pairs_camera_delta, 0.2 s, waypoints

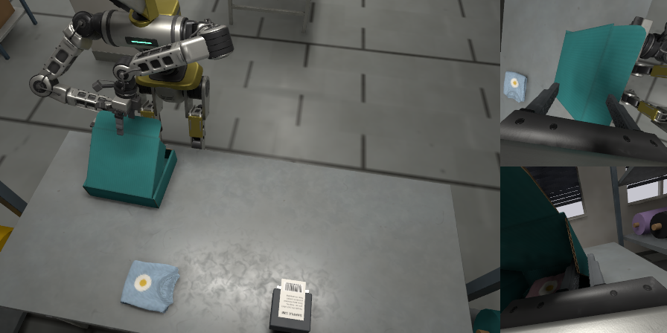R -579 -79 1326, -18 77 -61, -98 -16 9, 17. L -423 -148 1199, -23 70 68, 13 -67 73, 88. Base. Camera 1207, 0 -54 -84

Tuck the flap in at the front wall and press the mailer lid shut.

R: position x=-1 y=+1 z=+2 rotation rx=-0.4 ry=-0.2 rz=+0.1 grip=-3 | L: position x=-31 y=-8 z=+6 rotation rx=+0.4 ry=+1.2 rz=-0.7 grip=+4
